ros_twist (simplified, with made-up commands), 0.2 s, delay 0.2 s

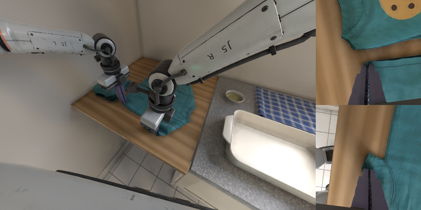R 348 70 16, 4 13 -99, 95 -30 0, 2. L 476 264 15, 0 0 -100, 95 -31 0, 3. Base. Head 12 49. Camera 146 15 403, 65 13 -75, 20 -98 0

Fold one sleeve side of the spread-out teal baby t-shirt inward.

right_twist: {linear: {x: 0.003, y: -0.004, z: 0.000}, angular: {x: 0.01, y: 0.01, z: 0.00}}
right_gripper: {position: 0.005}
left_twist: {linear: {x: 0.005, y: 0.001, z: 0.000}, angular: {x: 0.00, y: 0.00, z: 0.00}}
left_gripper: {position: 0.005}
cmd_vel: {linear: {x: 0.000, y: 0.000}, angular: {z: 0.00}}
head: {pan: 0.00, tilt: 0.00}
